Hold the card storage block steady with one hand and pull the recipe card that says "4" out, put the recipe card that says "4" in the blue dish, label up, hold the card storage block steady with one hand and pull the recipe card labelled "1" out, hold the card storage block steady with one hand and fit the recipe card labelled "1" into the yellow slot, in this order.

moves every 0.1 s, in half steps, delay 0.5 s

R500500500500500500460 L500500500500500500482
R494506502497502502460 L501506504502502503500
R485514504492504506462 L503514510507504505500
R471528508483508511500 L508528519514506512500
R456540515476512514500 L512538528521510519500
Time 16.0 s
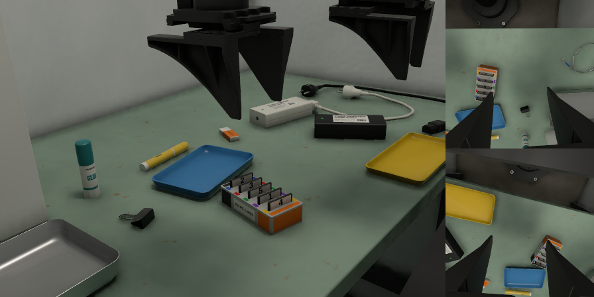C523 R559536400501600500439501421075 L506536366500600500439499421075

R444548519469516519500 L514546537526514523500
R441554519468518521500 L514550540527514524500
R441558519466518522500 L514554540527514524500
R441558519466516522500 L516552539527514524500
R441556519466516522500 L517552540528516526500
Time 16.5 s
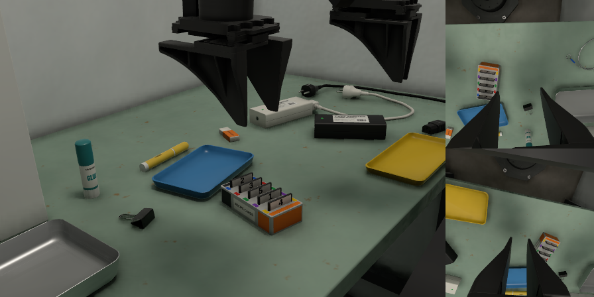C523 R553540401494599491436489424022 L507541369493599508436501423057

R441556519468516521500 L515550542528516526500
R441556519466518522500 L515552542528514526500
R440556517466518522500 L515552542527514524500
R441556519465518520500 L514550537524514524500
R441556519465518520500 L512550534523514523500
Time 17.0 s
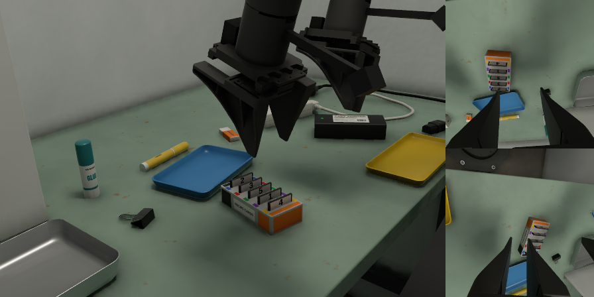C523 R537554406472589465431456443022 L511555380475591534426504433057

R445554518467518519500 L510548523517510518500
R449552513471516518500 L507544512
R458550505476512514500 L504534505504502505500
R472546494483508508500 L501526502
R484538487 L503518498498502501500
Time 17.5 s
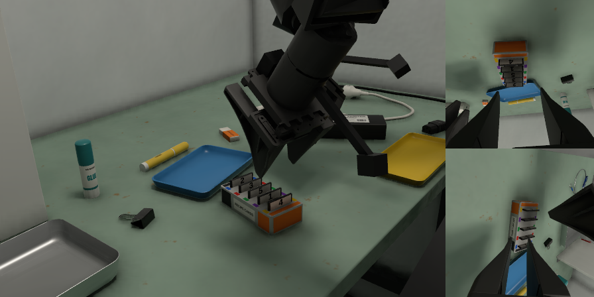C523 R524565410453572449434433466022 L514565389464576554419503441057

R490526490
R494516492498500501500
hold
hold
hold
